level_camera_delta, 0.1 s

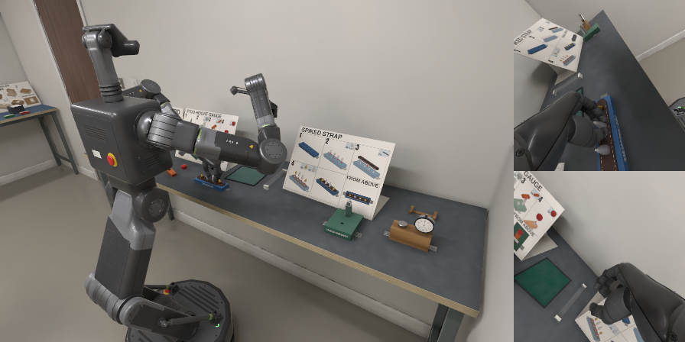R 5 397 1201, -1 100 0, 36 0 93, 24, tips 15 27 124, 24 66 125, 7 66 125, -10 40 66, -21 39 59. L -258 659 1237, -1 100 1, -93 -1 36, 6, tips 15 -36 125, 23 -57 125, 6 -58 125, -11 -43 55, -22 -42 51. Base. Camera 699, -3 45 89, 100 7 0

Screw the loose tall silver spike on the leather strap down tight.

R500500500t500500500m500500500r500500500l500500500 L500500499500499500494t500499500i500500500r500500500l500500500 B500500500
